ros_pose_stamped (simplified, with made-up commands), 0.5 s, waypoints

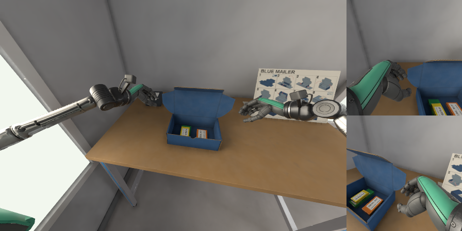R 579 -211 166, 9 59 -80, 96 15 22, 30, tips 15 24 125, 21 69 126, 4 69 125, -12 70 122, -27 72 109. L 575 193 210, 40 -57 -72, -92 -28 -28, 31, tips 15 -24 125, 21 -70 125, 4 -70 125, -13 -70 122, -27 -72 109. Base. Camera 131 16 478, 78 15 -61, 18 -98 -2
right_pose: {position: {x: 0.5794, y: -0.2108, z: 0.1659}, orientation: {x: -0.591, y: -0.742, z: -0.273, w: 0.160}}
right_gripper: {position: 0.0296}
right_thumb: {thumb_x: 0.0149, thumb_y: 0.0244, thumb_z: 0.1245}
right_index: {index_x: 0.0211, index_y: 0.0691, index_z: 0.1258}
right_middle: {middle_x: 0.0036, middle_y: 0.0689, middle_z: 0.1252}
right_ring: {ring_x: -0.0121, ring_y: 0.0699, ring_z: 0.1217}
right_little: {little_x: -0.0272, little_y: 0.0717, little_z: 0.1094}
left_pose: {position: {x: 0.5746, y: 0.1932, z: 0.2096}, orientation: {x: 0.713, y: -0.593, z: 0.361, w: 0.101}}
left_gripper: {position: 0.0306}
left_thumb: {thumb_x: 0.0150, thumb_y: -0.0241, thumb_z: 0.1247}
left_index: {index_x: 0.0207, index_y: -0.0697, index_z: 0.1252}
left_middle: {middle_x: 0.0043, middle_y: -0.0697, middle_z: 0.1249}
left_ring: {ring_x: -0.0128, ring_y: -0.0698, ring_z: 0.1216}
left_little: {little_x: -0.0271, little_y: -0.0721, little_z: 0.1090}
base: {forward: 0.0000, left: 0.0000, turn_left: 0.000}

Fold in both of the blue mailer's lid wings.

right_pose: {position: {x: 0.5887, y: -0.2368, z: 0.1857}, orientation: {x: -0.705, y: -0.578, z: -0.329, w: 0.246}}
right_gripper: {position: 0.0299}
right_thumb: {thumb_x: 0.0150, thumb_y: 0.0242, thumb_z: 0.1245}
right_index: {index_x: 0.0211, index_y: 0.0690, index_z: 0.1258}
right_middle: {middle_x: 0.0036, middle_y: 0.0690, middle_z: 0.1251}
right_little: {little_x: -0.0274, little_y: 0.0715, little_z: 0.1094}
left_pose: {position: {x: 0.5877, y: 0.2247, z: 0.1926}, orientation: {x: 0.718, y: -0.560, z: 0.335, w: 0.243}}
left_gripper: {position: 0.0308}
left_thumb: {thumb_x: 0.0151, thumb_y: -0.0235, thumb_z: 0.1242}
left_index: {index_x: 0.0206, index_y: -0.0704, index_z: 0.1252}
left_middle: {middle_x: 0.0043, middle_y: -0.0696, middle_z: 0.1249}
left_ring: {ring_x: -0.0124, ring_y: -0.0704, ring_z: 0.1217}
base: {forward: 0.0000, left: 0.0001, turn_left: 0.000}
